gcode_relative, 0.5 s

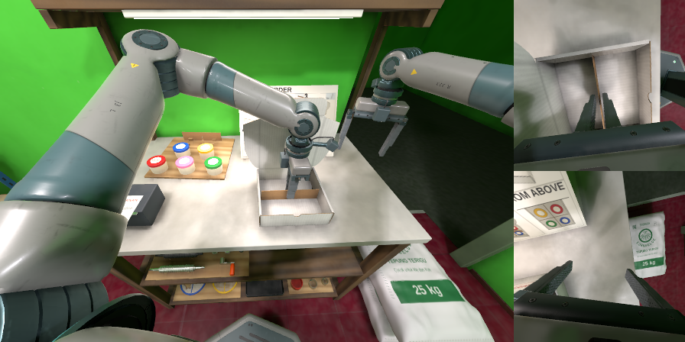R 737 -165 947, 0 0 -100, 0 -100 0, 128. L 535 40 856, 0 0 -100, -94 -35 0, 17. Base. Camera 136 26 1294, 71 23 -66, 31 -95 0

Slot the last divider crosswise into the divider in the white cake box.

T2 G91 G1 X0.1 Y-0.4 Z35.4
